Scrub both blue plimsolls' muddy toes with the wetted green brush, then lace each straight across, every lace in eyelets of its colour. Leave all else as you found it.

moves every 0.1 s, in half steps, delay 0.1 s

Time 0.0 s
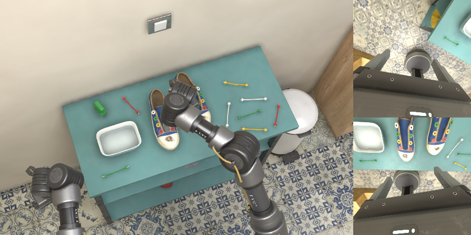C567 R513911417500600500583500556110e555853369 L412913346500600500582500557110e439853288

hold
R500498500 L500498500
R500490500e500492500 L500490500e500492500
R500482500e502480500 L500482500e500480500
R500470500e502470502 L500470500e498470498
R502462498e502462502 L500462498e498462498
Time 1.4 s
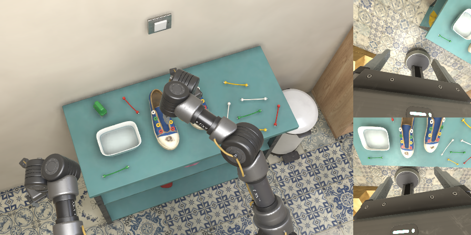C567 R513890417500600500583500556110e554833368 L412892346500600500582500557110e441833289

R500450500e500452500 L502450498e500450498
R500450500e500450500 L500450498e500450500
R500448500e500450500 L500448500e500450500
R500448500e502450500 L500448500e500450500
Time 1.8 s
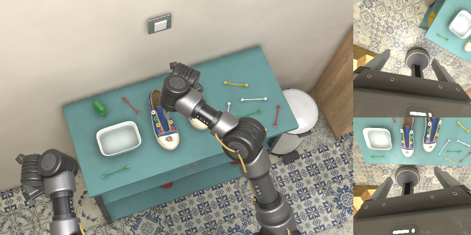C567 R513880417500600500583500556110e554823368 L412882346500600500582500557110e440823289

R500448500e502450500 L500450500e500450500
R500448500e500450500 L500450500e500450500
R500450500e500450500 L500450500e500450500
R500448500e502450500 L500448500e502450500
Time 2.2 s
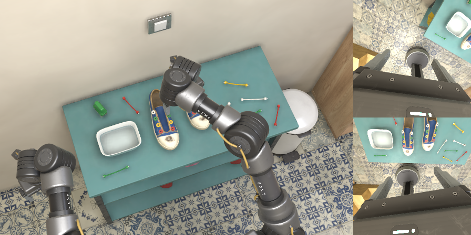C567 R513870417500600500583500556110e554813368 L412872346500600500582500557110e440813289

R500450500e500450500 L500450500e500450500
R500448500e502450500 L500448500e502450500
R500448500e500450500 L500448500e500450500
R500448500e502450500 L500448498e502450500
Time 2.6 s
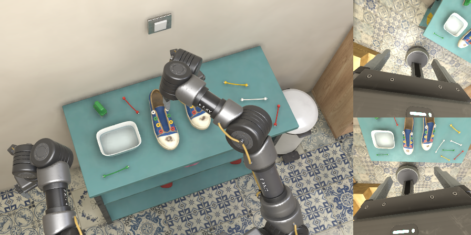C567 R513859417500600500583500556110e554801368 L412861346500600500582500557110e440801289

R500448500e502450500 L500448500e500450498
R500450500e500450500 L500450500e500450498
R500450500e500450500 L500452500e498450498
R500456500e502452502 L500456498e494452496
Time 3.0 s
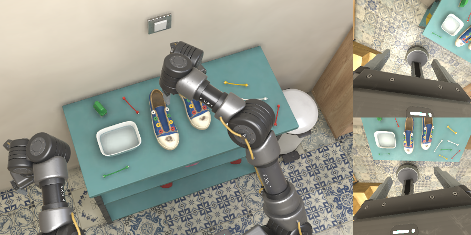C567 R513851417500600500583500556110e554793368 L412853346500600500582500557110e440793289

R500464500e508454506 L500464500e488456493
R500474500e508466506 L500472500e492466494
R500482500e504480504 L502484500e496480498
hold
